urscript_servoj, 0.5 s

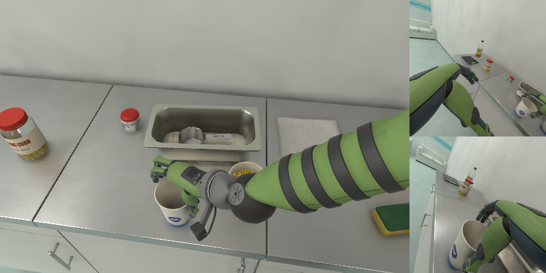R joints 6 39 14 110 25 -26 -50, 738 -137 114, 33 8 -94, 92 18 34, 100, tips 15 -15 144, 23 100 144, 6 101 143. L joints 2 -1 -9 133 -77 -15 100, 562 234 294, 30 -67 -68, -93 -37 -5, 118, tips 15 27 141, 23 -110 144, 6 -110 144. Torso joints 519. Camera 435 -1 675, 54 -39 -74, -60 -80 -1
servoj([0.0983, 0.6858, 0.2424, 1.9132, 0.4370, -0.4576, -0.8642]) # right
rq_move(38) # right
set_thumb([0.015, -0.015, 0.144]) # right
set_index([0.023, 0.100, 0.144]) # right
set_middle([0.006, 0.101, 0.143]) # right
servoj([0.0285, -0.0246, -0.1505, 2.3171, -1.3365, -0.2657, 1.7430]) # left
rq_move(0) # left
set_thumb([0.015, 0.027, 0.141]) # left
set_index([0.023, -0.110, 0.144]) # left
set_middle([0.006, -0.110, 0.144]) # left
set_torso([0.519])

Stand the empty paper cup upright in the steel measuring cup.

servoj([0.1157, 0.7077, 0.2532, 1.9152, 0.4064, -0.4794, -0.8480]) # right
rq_move(68) # right
set_thumb([0.015, -0.009, 0.143]) # right
set_index([0.023, 0.090, 0.144]) # right
set_middle([0.006, 0.091, 0.144]) # right
servoj([0.0287, -0.0249, -0.1508, 2.3173, -1.3376, -0.2663, 1.7438]) # left
